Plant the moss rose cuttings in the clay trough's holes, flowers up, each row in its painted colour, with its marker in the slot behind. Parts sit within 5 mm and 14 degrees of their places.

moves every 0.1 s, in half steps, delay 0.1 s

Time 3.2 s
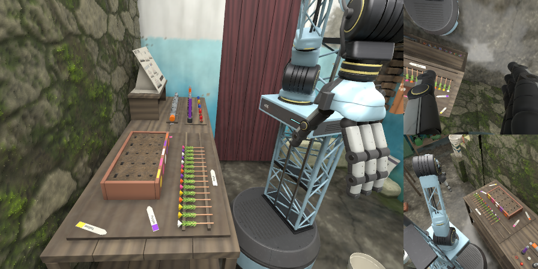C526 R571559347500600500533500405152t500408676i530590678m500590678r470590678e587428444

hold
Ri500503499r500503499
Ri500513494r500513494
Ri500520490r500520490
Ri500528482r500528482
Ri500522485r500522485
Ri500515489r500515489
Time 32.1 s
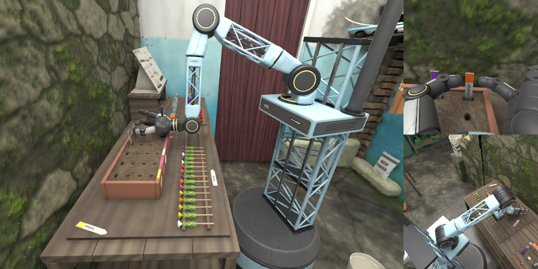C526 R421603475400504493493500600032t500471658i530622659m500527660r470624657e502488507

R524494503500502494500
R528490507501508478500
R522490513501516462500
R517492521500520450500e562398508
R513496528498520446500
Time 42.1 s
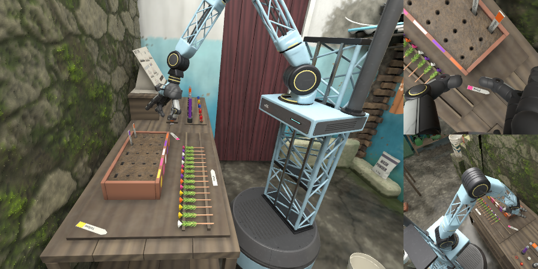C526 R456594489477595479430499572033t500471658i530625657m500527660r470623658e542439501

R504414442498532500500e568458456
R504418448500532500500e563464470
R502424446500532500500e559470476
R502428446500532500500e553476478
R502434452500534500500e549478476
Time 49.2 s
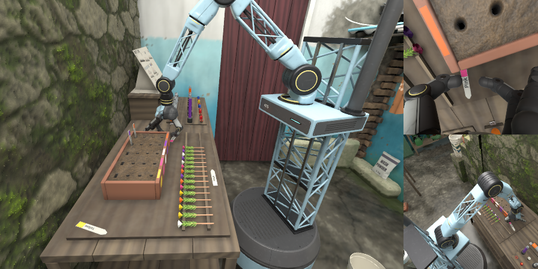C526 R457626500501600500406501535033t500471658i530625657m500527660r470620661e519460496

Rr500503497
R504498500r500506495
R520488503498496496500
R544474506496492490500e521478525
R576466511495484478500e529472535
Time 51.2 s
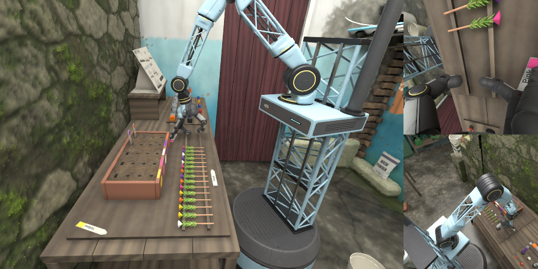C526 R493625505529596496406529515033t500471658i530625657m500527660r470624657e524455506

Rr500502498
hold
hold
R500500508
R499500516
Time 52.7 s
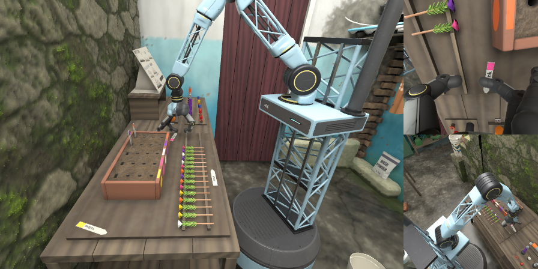C526 R471623504506600499401507515033t500471658i530625656m500527660r470622659e525454503

R462516493
hold
hold
Rr500503497
R500504500
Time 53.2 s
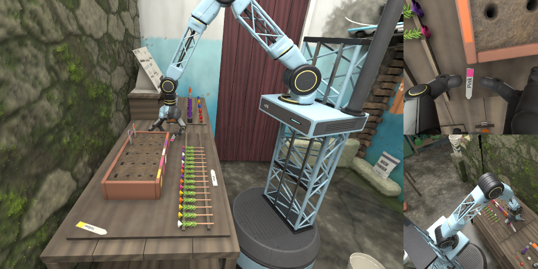C526 R461626503500600500401500515033t500471658i530625657m500527660r470622659e521458500

R500514500498498502500
R500526500
R500532500
R500530498
R500524500
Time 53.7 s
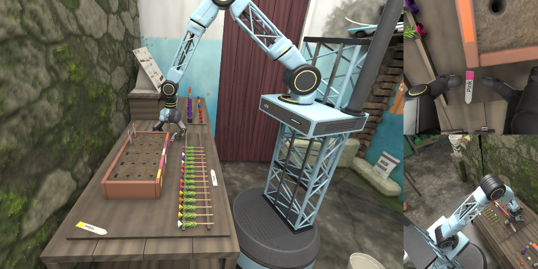C526 R461632502500600499401500515033t500471658i530625657m500527660r470622659e518462501

R500516500
hold
Rt500502500m500499500r500503497
Rt500505500m500495500
hold
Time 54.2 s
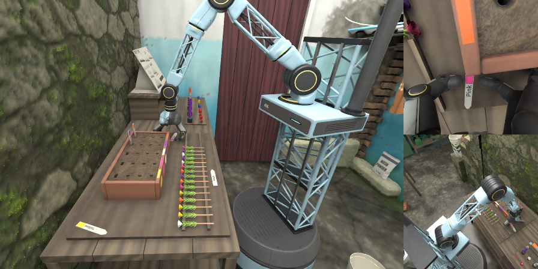C526 R461634502500600499401500515031t500471658i530625657m500526660r470622660e517464501

R500504500
Rt500503500m500496500
Rm500496501
Rt500503501m500496501
Rt500503501m500496501
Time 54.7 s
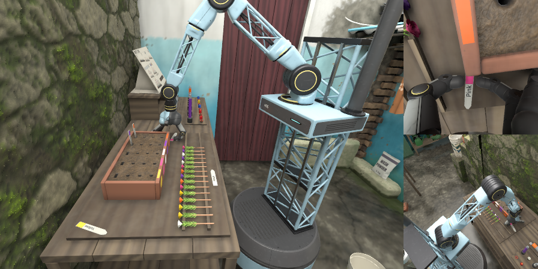C526 R461634502499600499401500515020t500476657i530625657m500519659r470622660e517464501

Rt500504500m500496500
Rt500504500m500495500r500503497
Rt500504500m500495500
Rt500504501
Rt500499500m500499500
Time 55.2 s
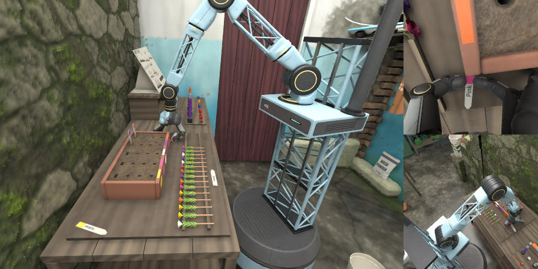C526 R461634502499600499401499515011t500480658i530625657m500514660r470622660e517464501

Rt500501499i500497502m500497498r500501499
Ri500494505r500498502
Rt500502499i500493506m500496498r500496503
Ri500492506m500496499r500495504
Ri500492506r500495504
hold
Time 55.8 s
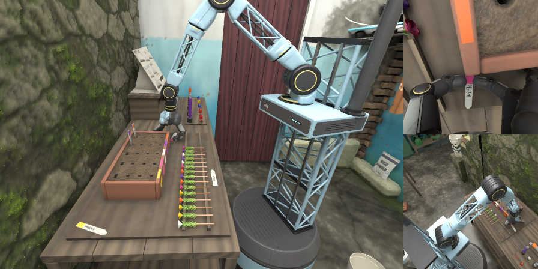C526 R461634503498600500401499515011t500480657i530618662m500514660r470618662e517463501

Ri500492506r500496503
R504496498m500497499r500497502
R502482498t500502500i500492505r500498501
R500448494t500501500i500496502m500498499r500501499
R496416490500502498500i500501499r500506496
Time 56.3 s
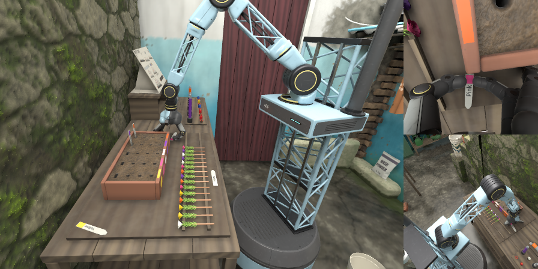C526 R461631502498600500401499515010t500480658i530610668m500513660r470611668e520460501

R491392476498512506500i500505497r500508494
R485386461493524516500
R480392445489542530500
R476404431485556539500
R471418415481562543500
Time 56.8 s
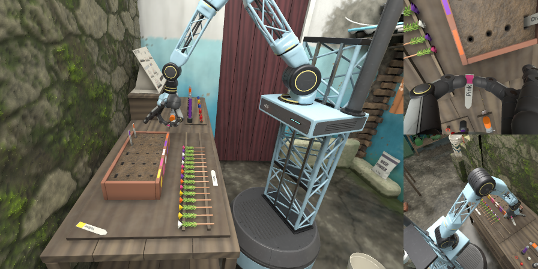C526 R457606494486599497406488532011t500480658i530614665m500513660r470618663e535444496

R463430405476562545500
R459444399472558545500i500501499r500501499
R458456392470552547500
R456468388470546547500
R454474384470540547500r500499500e480518455
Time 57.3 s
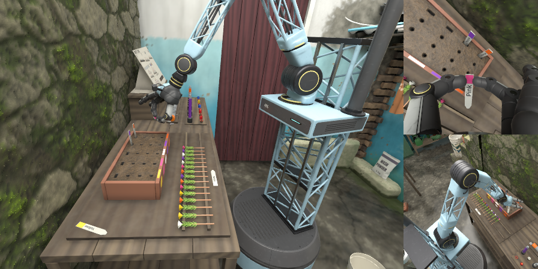C526 R446587466442581495451471582011t500480658i530615665m500513660r470619662e548435481

R454484382470532549500e460534449
R454492384470526549500r500497502e442550446
R458500393472520549500
R459504401474514549500
R463510411474510551500e422590433
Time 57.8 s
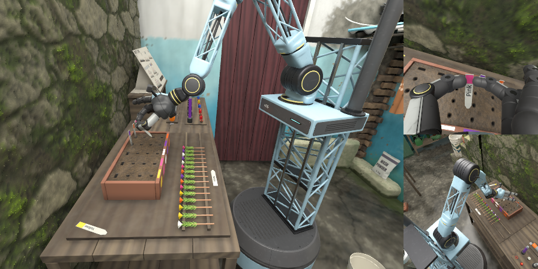C526 R434583437413549496486482597011t500480658i530615664m500513660r470616664e535447467

R467516423474506551500e433598406
R472518435476502549500e446604390
R480518447481500543500e453596410
R487518466487498534500
R493512484493498520500
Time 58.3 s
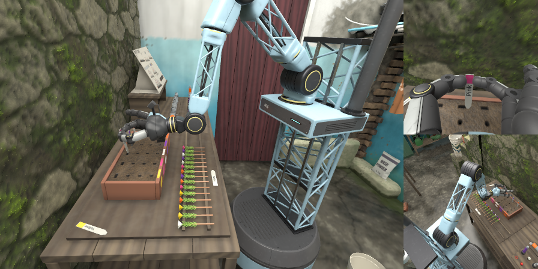C526 R426585420401510494494499600011t500480658i530615664m500513660r470616664e522470446

hold
hold
R500502500500500502500
hold
hold
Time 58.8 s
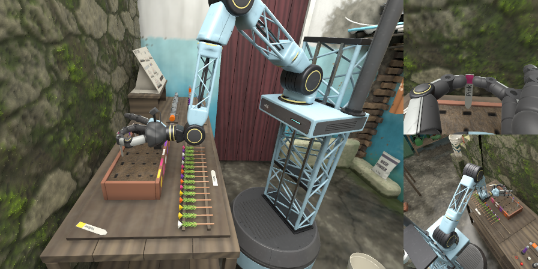C526 R426586419400504493493500600011t500480658i530615664m500513660r470616664e520473445

R498510500
R498520500
R496528500498500498500
R496532500
R498536500
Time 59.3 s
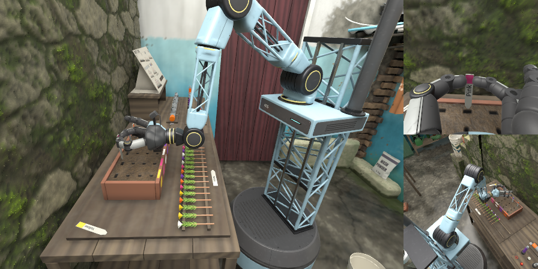C526 R425590418400504494494501600011t500480658i530615664m500513660r470616664e518477444

R500542500
R500542500
R500540500
R500532500
R500522500
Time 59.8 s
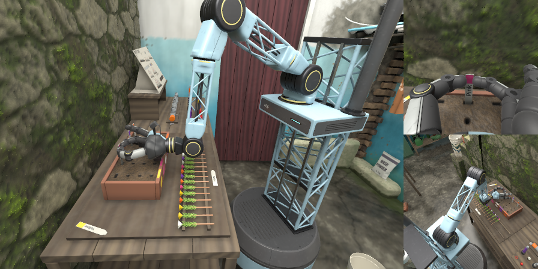C526 R425600418400504494494501600011t500480658i530615664m500513660r470616664e514485442

R500510502m500499500
Rt500499500m500501500
hold
Rt500498500m500502500
Rt500496500i500504497m500506500r500504497
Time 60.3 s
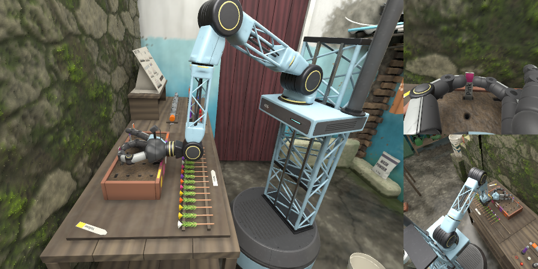C526 R425603419400504493494501600011t500479658i530615664m500514660r470616664e513488442

Rt500494500i500506495m500509500r500506495
Rt500491501i500507494m500511500r500507495
Rt500494500i500506495r500505496
Rt500497500r500503497
Rr500502499
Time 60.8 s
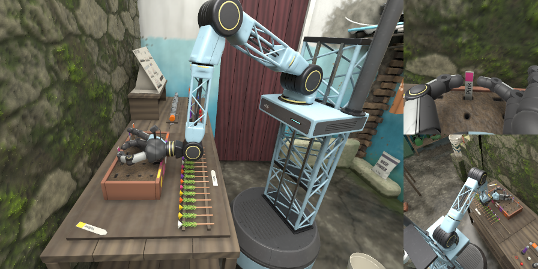C526 R425603419400504493494501600031t500471658i530623658m500525660r470623658e513488442

Ri500501499
hold
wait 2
R514494498
R528486493
R535468467
